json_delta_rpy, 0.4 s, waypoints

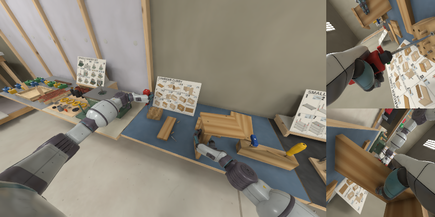R 670 -31 933, 97 26 2, -26 97 0, 11, tips 21 39 153, 25 71 154, 4 71 154. L 897 398 985, 96 -27 -4, 26 96 -8, 0, tips 14 -54 142, 28 -39 132, 8 -43 97. Base. Head 22 38. Camera 201 32 1446, 73 29 -62, 37 -93 0

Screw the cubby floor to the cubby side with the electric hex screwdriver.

{"right": {"position": {"x": -0.7, "y": 0.0, "z": 0.1}, "rotation": {"roll": 0.2, "pitch": 0.0, "yaw": -0.1}, "grip": 0.00, "thumb": {"thumb_x": 6.0, "thumb_y": 39.6, "thumb_z": -17.4}, "index": {"index_x": 4.1, "index_y": -27.0, "index_z": -12.0}, "middle": {"middle_x": 1.8, "middle_y": -11.7, "middle_z": -5.7}}, "left": {"position": {"x": -0.9, "y": -0.1, "z": -4.7}, "rotation": {"roll": 0.0, "pitch": 0.1, "yaw": 0.0}, "thumb": {"thumb_x": 4.4, "thumb_y": -21.9, "thumb_z": -10.0}, "index": {"index_x": -0.8, "index_y": 4.7, "index_z": -4.0}, "middle": {"middle_x": 1.0, "middle_y": 4.1, "middle_z": -4.7}}, "base": {"forward": -0.1, "left": 0.0, "turn_left": 0.0}}
